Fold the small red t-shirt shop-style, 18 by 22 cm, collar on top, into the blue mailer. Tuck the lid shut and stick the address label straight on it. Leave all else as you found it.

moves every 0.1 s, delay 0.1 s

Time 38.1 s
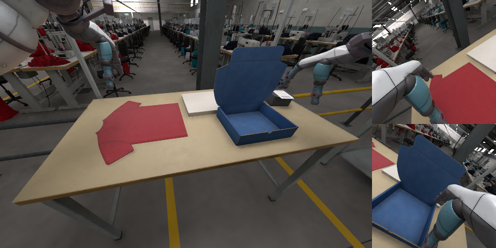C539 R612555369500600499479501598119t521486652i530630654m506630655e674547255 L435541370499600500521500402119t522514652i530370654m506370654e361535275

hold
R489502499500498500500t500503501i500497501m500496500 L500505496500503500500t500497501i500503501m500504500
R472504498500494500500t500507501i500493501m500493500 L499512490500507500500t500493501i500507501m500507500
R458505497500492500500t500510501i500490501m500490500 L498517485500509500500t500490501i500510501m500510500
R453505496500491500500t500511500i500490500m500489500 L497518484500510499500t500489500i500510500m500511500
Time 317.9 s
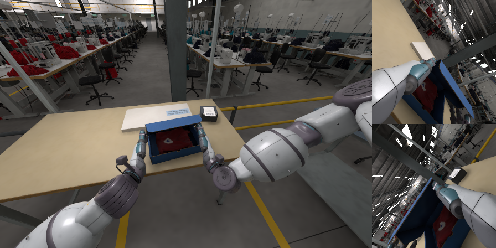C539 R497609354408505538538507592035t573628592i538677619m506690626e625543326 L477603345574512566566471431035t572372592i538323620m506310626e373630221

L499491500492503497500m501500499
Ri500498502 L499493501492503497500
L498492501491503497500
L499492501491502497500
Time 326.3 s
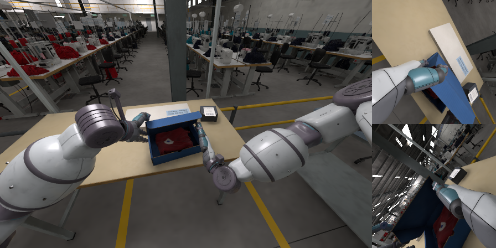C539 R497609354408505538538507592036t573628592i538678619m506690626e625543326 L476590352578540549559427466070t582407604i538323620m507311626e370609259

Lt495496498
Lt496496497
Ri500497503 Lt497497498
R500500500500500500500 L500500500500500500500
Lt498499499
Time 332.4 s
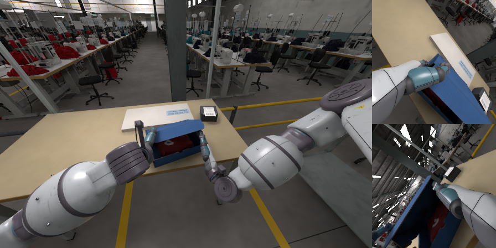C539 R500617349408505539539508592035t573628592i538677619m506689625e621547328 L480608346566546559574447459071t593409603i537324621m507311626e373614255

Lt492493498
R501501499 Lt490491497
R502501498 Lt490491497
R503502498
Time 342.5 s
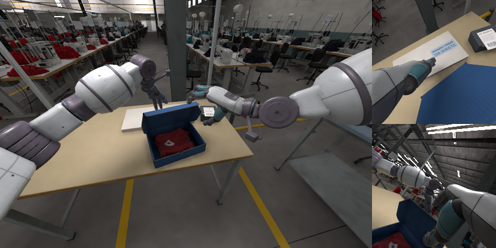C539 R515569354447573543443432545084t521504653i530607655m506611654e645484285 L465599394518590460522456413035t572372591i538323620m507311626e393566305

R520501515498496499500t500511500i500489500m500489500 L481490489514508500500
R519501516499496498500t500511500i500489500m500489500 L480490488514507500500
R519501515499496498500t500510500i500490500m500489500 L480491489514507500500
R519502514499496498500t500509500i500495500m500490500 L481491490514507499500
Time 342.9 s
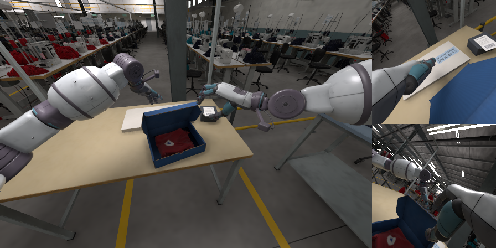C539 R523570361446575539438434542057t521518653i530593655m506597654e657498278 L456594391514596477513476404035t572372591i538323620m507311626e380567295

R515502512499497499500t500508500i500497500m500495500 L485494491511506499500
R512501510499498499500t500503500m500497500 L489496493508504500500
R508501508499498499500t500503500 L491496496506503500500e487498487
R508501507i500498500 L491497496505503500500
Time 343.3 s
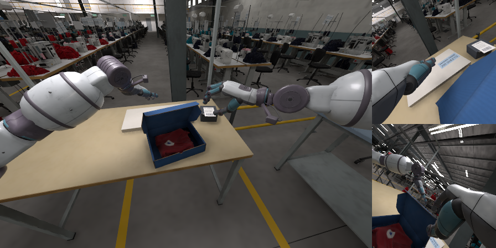C539 R528570365446577535435436541043t521526653i530589654m506589654e665518274 L451592388513599492505491401035t572372591i538323620m507311626e370570285

R510501507499499500500t500500499i501500500 L491496495506503500500
R512500508500498499500t500502500i500499500 L489495494507504500500
R513501508500497499500t500501500i500501500 L488495493508505499500
R513500510499497499500 L487494493510505499500
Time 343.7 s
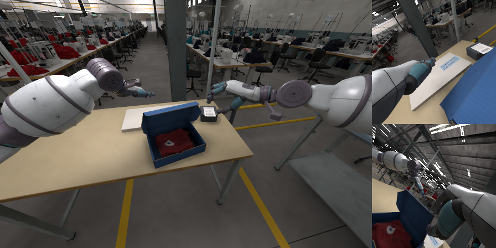C539 R533571368446578533433437539041t521527653i530588654m506589654e668532272 L446590386512599500499501400035t572372591i538323620m507311626e364570279

R515500512499497499500 L484493491512506500500
R514502515499496499500 L482493489513507500500
R505508520499497499500 L486496487512506500500
R494512524499497499500 L492500487511505500500
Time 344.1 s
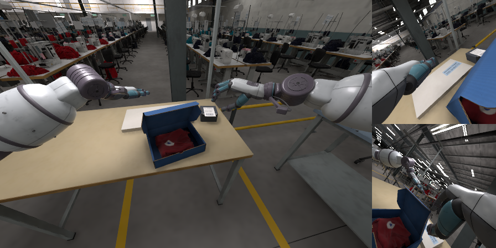C539 R538571374445579529430438536041t521528653i530589654m506589654e669536272 L440587383513598516490518402035t572372591i538323620m507311626e356572268

R488515527499497498500 L494503488510505499500
R487517528 L494504488510506499500
R487516527500498499500 L494503487510506500500
R488515525500498499500 L495502486510505500500
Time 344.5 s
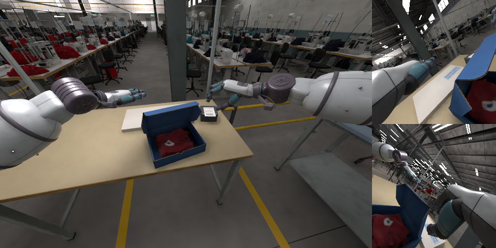C539 R533578384446580526428440535041t521528653i530589654m506589654e663535283 L438587378515594530483533407035t572372591i538323620m507311626e350574255

R488514525500498499500 L495502486510505500500e487500471
R488515526500498498500 L494503487510505499500
R488516526499497498500 L494503487510506499500
R487515526 L494503488510506500500
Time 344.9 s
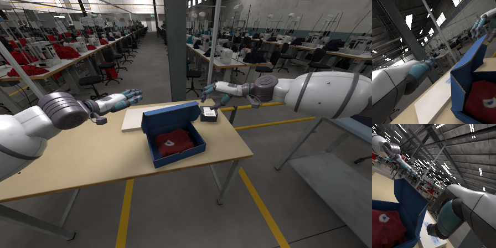C539 R528583395446581524426441532041t521528653i530589654m506589654e656536295 L436588373517589543476546414035t572372591i538323620m507311626e345575243

R488516526500498499500 L494503488510505500500
R489514523500498499500 L495502488509505500500
R494508514 L497501492506503500500
hold
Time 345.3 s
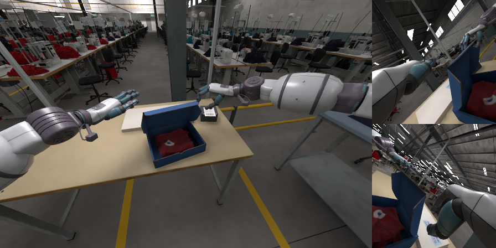C539 R523589404446582521424443530041t521528653i530589654m506589654e648539305 L434588368520582553469557424035t572372591i538323620m507311626e342575232

R501500500
hold
R500500500 Lt501500500i500501500
Lt514511506i498507508m500503504
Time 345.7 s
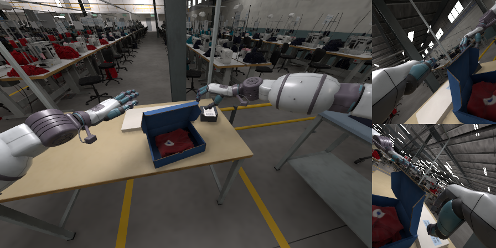C539 R523590405447582521424443530041t521528653i530589654m506589654e647539306 L434588368521582554470558424035t572372591i538323620m507311626e342575231

Lt528541527i495521520m499518516
Lt515577548i494531526m499535523
Lt472604556i494539525m499550523
Lt426604536m500534513
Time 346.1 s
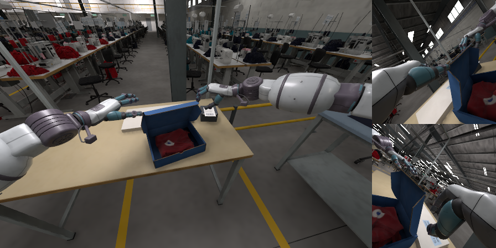C539 R523590405447582521424443530041t521528653i530589654m506589654e647539306 L434588368521582554470557424063t598426627i533348643m506337646e342575231

Lt429571514i498515507m500519506
Lt463534499m500510501
Lt487512497
Lt495503499
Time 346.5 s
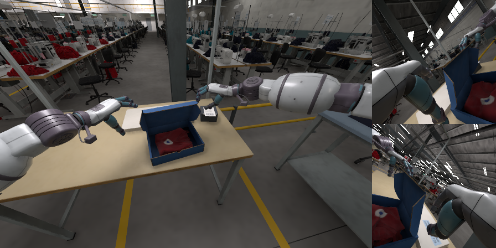C539 R523590405447582521424443530041t521528653i530589654m506589654e647539306 L433589368521582554470557424119t526512653i530370653m506368655e342575231

hold
Lt498501500
hold
hold
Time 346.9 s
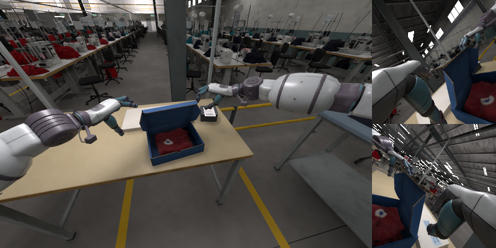C539 R523590405447582521424443530041t521528653i530589654m506589654e647539306 L433588368521582554470557424119t521514652i530370653m506370654e342575231

R499500499 L501501501t500496501i500505501m500502500
R498500499 L503501502500501499500t500493502i500509501m500506500
R497501498500501500500 L504501503t500490502i500511501m500509500
R497501498 L504501503t500489501i500510500m500511500
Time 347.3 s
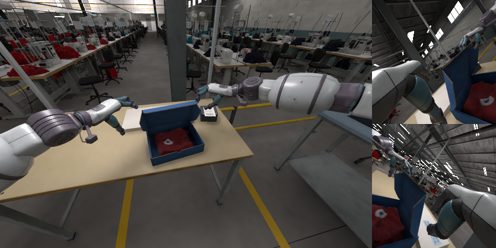C539 R522590404447582521424443530041t521528653i530589654m506589654e647539306 L434589369522582553469558424114t521510653i530378655m506374654e342575231

R497500498 L504501503500501500500t500490500i500510500m500511500
R497500499500501500500 L504501502i500510500m500511500
R497500499 L504500502i500511500m500511500
R497501498500501500500 L504501502500501500500t500499498i500511500m500511500
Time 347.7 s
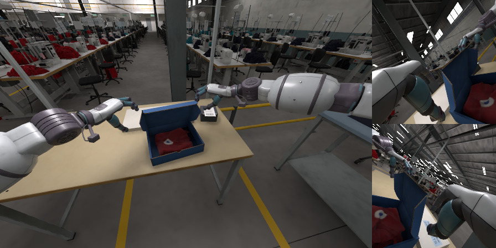C539 R521590404447582522424443531041t521528653i530589654m506589654e647539306 L436589370522582553469558425087t521497654i530391655m506388654e343576233

R497500498 L504501503t500495499i500511500m500511500
R498501498 L504501503t500492500i500511500m500511500
R497500498500501500500 L504501503499501500500t500490500i500511500m500511500
R497501498 L503501503t500489500i500505500m500511500
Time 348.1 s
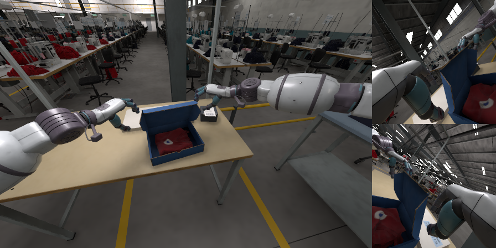C539 R520590403447582522425443532041t521528653i530589654m506589654e647538306 L438589371523582553468558425068t521491653i529405655m506402654e343577235

R497500498 L503500502500501500500t500489500i500505500m500505500
R498501499500501500500 L504500502t500489500m500505500
R497500499e501504499 L504500503t500489500
R497500498500501500500e501505499 L504501503500501500500t500497500i500504500m500503500
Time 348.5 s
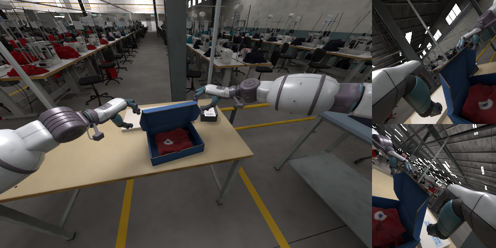C539 R519590402448582523425443533041t521528653i530589654m506589654e647538306 L439590372523582552467557425047t521478653i529411655m506410654e344577236

R498501498 L503501503i501500500m500501500
R498500498 L504501502500501500500t500499500
R497500498500501500500 L504501502t500497500i500501500
R497500498 L504501502t501491499i500505499m500502500
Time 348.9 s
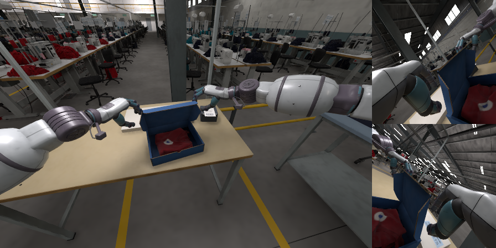C539 R518590401448582523425443534041t521528653i530589654m506589654e647539306 L441590373524582552466557425043t521475653i530412655m506412654e345578238

R497500499500501500500 L504501503500501500500t500498500i499500500m500499500
R497500499 L504501503i500498500m500499500
R496500498 L504501502
R496501498 L505501501
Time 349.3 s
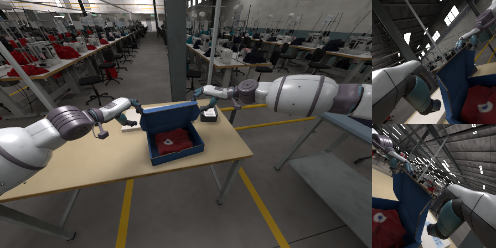C539 R517591401448582524426443535041t521528653i530589654m506589654e647539306 L442591374524582552465557426039t522472653i530413655m506412654e345579240

R495500498 L505500501
R495500498 L505500501
R495500497 L505500501
R495501497 L505501501
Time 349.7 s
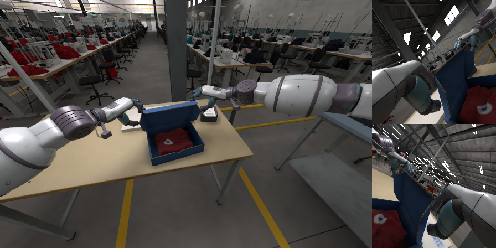C539 R515591400448582524426443535041t521528653i530589654m506589654e646538307 L444591375524582552465557426040t521472653i530412655m506412654e346580242

R495501498 L505500502
R496500498e499504501 L505500502
R496500498 L505500501
R497501498 L504501501
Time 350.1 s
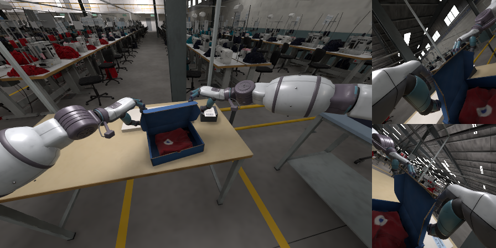C539 R513591399448582524426443535041t521528653i530589654m506589654e646539308 L447591376524582552465557426040t521472653i530412655m506412654e348582243

R496500498 L504501501
R496500499 L504500501
R496500499 L504500501
R496500498 L505500501
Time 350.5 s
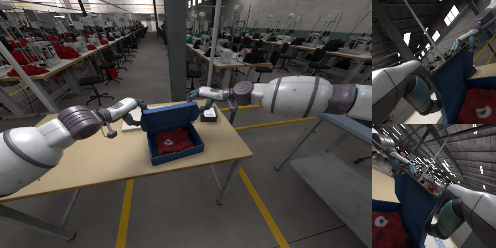C539 R511592398448582524426443535041t521528653i530589654m506589654e645539308 L448592376524582552465557426041t521473653i530412655m506412654e348582245

R496500498 L505500501t501499500
R496500498 L505500501
R496500498t501501500 L504501501t502498500
R496500498 L504501501
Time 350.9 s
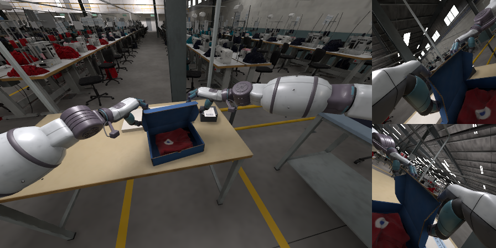C539 R510592398448582524426443535042t520527653i530589654m506589654e645538309 L450592376524582552465557426042t520474653i530412655m506412654e349583246

R496501498t502502500 L504500501t502497500
R496501498 L505500501t503497500
Rt502503500
Rt503503500
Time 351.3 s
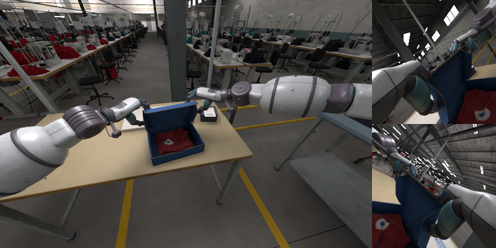C539 R508592397448582524426443535042t520526653i530589654m506589654e644538309 L451592377524582552465557426042t520474653i530412655m506412654e350584247

R499500500 Lt503496499
Rt503503500
hold
Lt503496500
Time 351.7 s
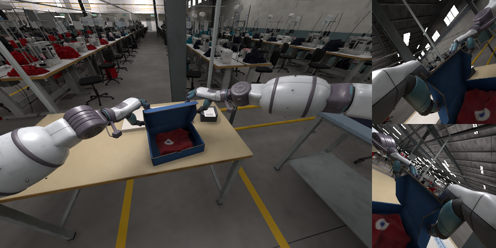C539 R508592397448582524425443535041t521527653i530589654m506589654e644538309 L451592377524582552465557426041t521473653i530412655m506412654e350584247

hold
R500500499 L501500500t504496500
R500501498 L502501498
R501502496500501501500 L504502497
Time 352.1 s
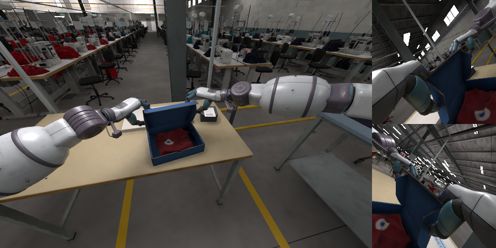C539 R508592397448582524425443535041t521528653i530589654m506589654e644538309 L451592376524582552465557426040t521472653i530412655m506412654e350584247

R501503495 L505502496
R502504494 L505502496
R501504495t503502499 L505503496500501499500
R501504495 L504503496
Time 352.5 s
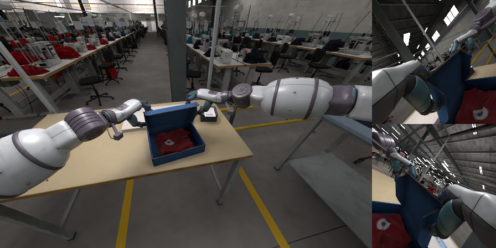C539 R509593395448582525426442535040t521528653i530589654m506589654e645539308 L453593375524582552465557426040t522472653i530412655m506412654e350585247

R501503495 L503503495
R501503494t503502500 L502503495
R501503494 L502503495t502497499e498501498
R501503495 L502503495e498501498
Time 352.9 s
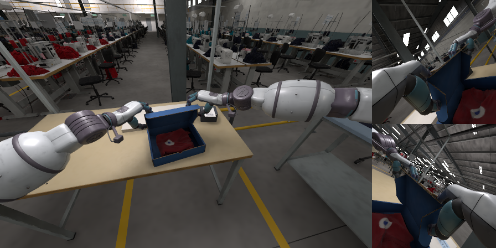C539 R510594393448582525426442535040t521528653i530589654m506589654e647539307 L454594373525582551465557426040t522472653i530412655m506412654e350586246

R501504495 L503503495e499502498
R501503495t503501501 L503502495
R501504494 L502503495t502497500
R501504495 L502503495
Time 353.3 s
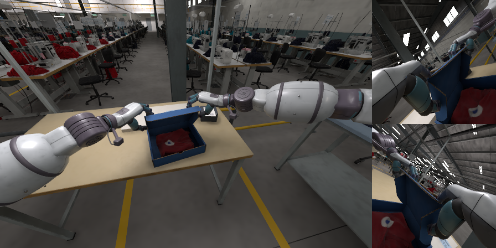C539 R511595391448582525426442535040t521528653i530589654m506589654e648539305 L455595371525582551465557426040t522472653i530412655m506412654e350586244

R501504495t503501500 L502503496
R502504495 L502504496t502497500
R501504495 L502504496
R501504495t503500500 L502504495
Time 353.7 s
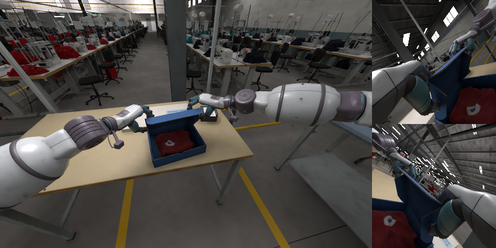C539 R511596389448582525426442535040t522528653i530589654m506589654e649540304 L455596369525582551465557426040t522472653i530412655m506412654e350587243

R501504495 L502503495
R501504495 L502503495
R501504495t502501500 L502504496
R501505496 L502505496t502498500
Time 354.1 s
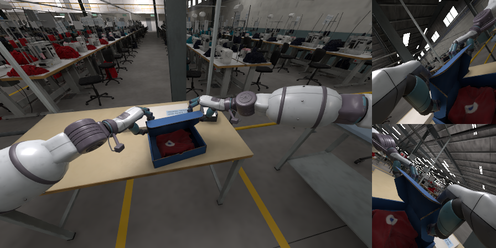C539 R512598387448582524426442535041t522527654i530589654m506589654e650541303 L456597367525582552465557426040t521472653i530412655m506412654e350588242

R502505496 L502504496
R502504496 L502504496
R501504495 L502504496
R501505495t502502499 L503504496
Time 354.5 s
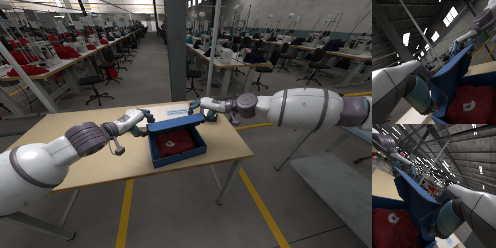C539 R513599385448582525426442535041t522527654i530589654m506589654e651542302 L457599365525582552465557426039t521471653i530412655m506412654e350589240

R501505495 L503504496
R501505496 L502505496t502499500
R500504496t501502500 L502505496
R500504496 L502505496
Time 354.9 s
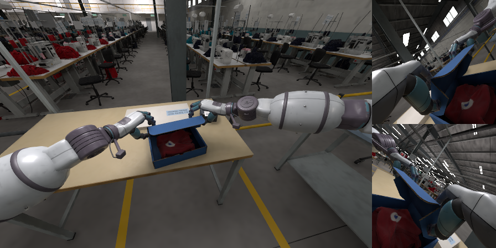C539 R513601383448582525426442535041t522528653i530589654m506589654e652543301 L457601364525582551465557426039t521472653i530412655m506412654e350590239

R501504496 L502505496
R501505496t502502500 L502505496
R501505496 L502505496t502500501
R501505496 L502505496
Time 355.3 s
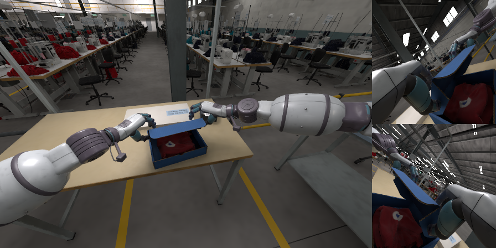C539 R514603382448582525426442535041t521528653i530589654m506589654e652545300 L458603362525582552465557426040t521472653i530412655m506412654e350591238

R501505496 L502505496
R501505496 L502506496
R500505497 L502506496t502499500
R500505497 L502506497
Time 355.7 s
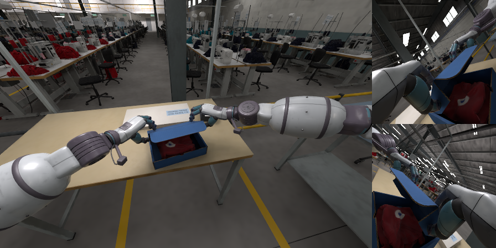C539 R514605380448582524426442535041t521528653i530589654m506589654e653546299 L458605361525582552465557426040t521472654i530412655m506412654e350593237

R501505497 L502505497t502499499
R501505497 L502506497
R501505497 L502506497t502500499
R500505497t503502501 L502506496
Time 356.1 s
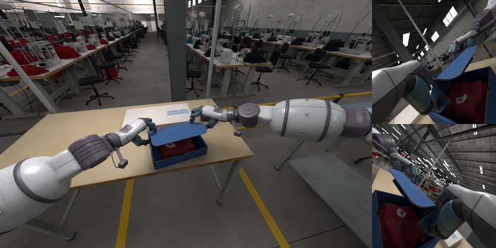C539 R515607379448582524426442535041t521528653i530589654m506589654e654548298 L459607359525582552465557426040t521472653i530412655m506412654e350594235

R500505497 L502505496
R501506497 L501505497
R501506497 L501506498
R501506497t502501500 L501506498t503499500
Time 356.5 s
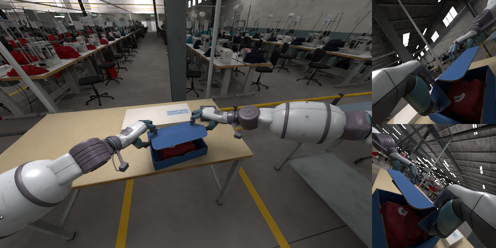C539 R515609378448582524426442535040t522529654i530589654m506589654e654549297 L459609358525582552465557426041t521473653i530412655m506412654e351595234

R500506497 L502506497e500501498
R500505497500501499500t502500499 L502506497
R501505497i500499500 L501506497t502498501
R501505497 L501506497
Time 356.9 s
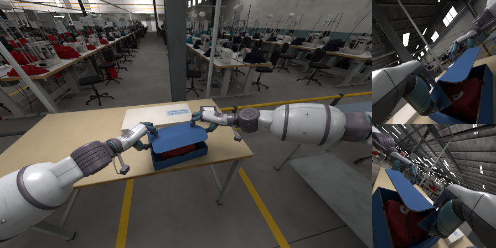C539 R515611377448582525426443535041t522528654i530589655m506589654e654549297 L460611357525582552465558426041t522473653i530412655m506412654e351596233

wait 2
Rt502502500
R499500500
Rt502503500
R498500501 L499501503
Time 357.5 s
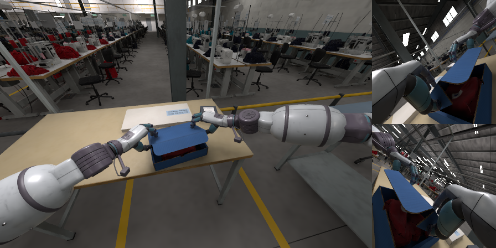C539 R516612376449582525426443536042t522527653i530588655m506589654e655549297 L460612356525582552465557426040t522472654i530412655m506412654e351596232

R497501503500501500500 L497501506500501500500t502499499
R497501504 L496501508t501499499
R496501504500502500500 L496501509500501500500
R496501504 L496501508500501500500
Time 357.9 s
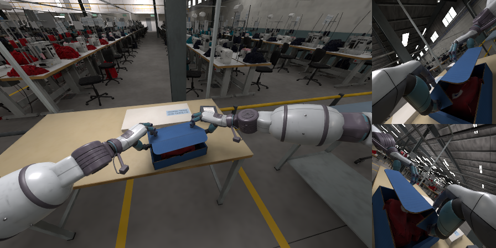C539 R515613377449582526426443536041t522527653i530588655m506589654e654549298 L459613358526582551464557426040t522472653i530412655m506412654e350595233

R496501504500502500500t501503499 L496501508500502500500
R496502504 L496501508
R496502504500501500500 L496501508500501500500
R497502504500502500500 L496502507500501500500t500498500
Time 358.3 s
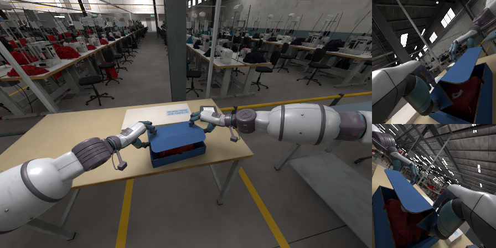C539 R513613379449582527427443538041t522527653i530588655m506589654e653549299 L457613361527582550462557427041t522473653i530412655m506412654e350593235

R497501504t500502500 L496501508501502500500
R497501504500502500500t500504500i500497500m500499500 L496501508
R496501505t500506499i500495499m500498499 L496501508500501500500
R496502505500502500500 L496501507500501500500
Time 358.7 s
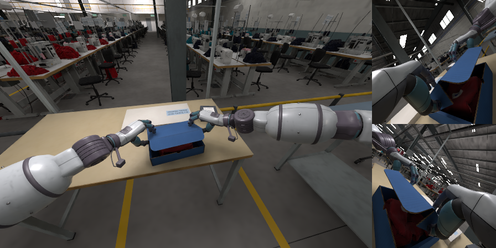C539 R512613381450582528428443540040t521528653i530588655m506588654e652548301 L455613364528582550461558428041t522473653i530412655m506412654e349592236

R496502505 L496501507500502500500
R497502504500502500500t501504500i500497500 L496501507
R497502504t501503500m500500501 L496501508500501499500t500498500
Ri500498500 L498500505
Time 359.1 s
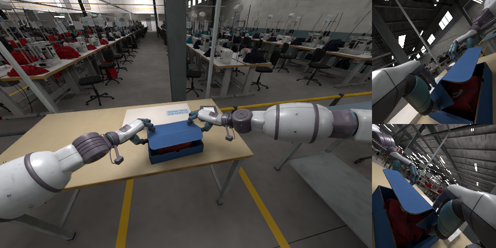C539 R511613382450582529429443541038t521529653i530587654m506587653e650548302 L454613367529582550459557429040t522472653i530412655m506412654e349589237

Rt501502500 L499500502
Rt501501500i500499500
hold
Rt501501500m500501500
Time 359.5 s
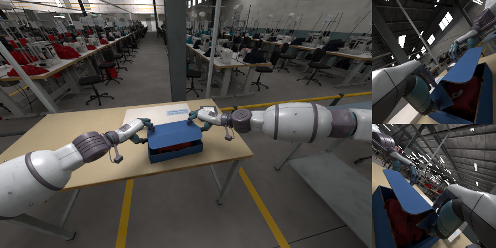C539 R511613383450582529429442541039t521528653i530588655m506587654e650548303 L453613368530582550459558429040t521472653i530412655m506412654e348589238

Ri500499500
Rt501500500 Lt500499500
R501501501 L499501500
R503501501 L498502500
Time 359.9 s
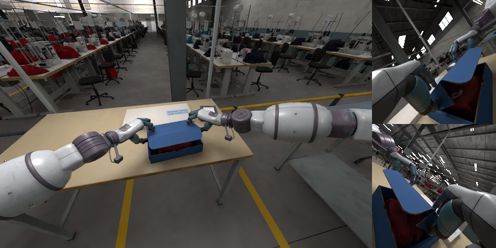C539 R511613383450582529429443541040t521527653i530588655m506588654e650548303 L453613368530582550459558429040t521472653i530412655m506412654e348589238

R504500501i500499500 L498503500
R504499500 L498503500t501500500
R505494500 Lt500501500
R506489499
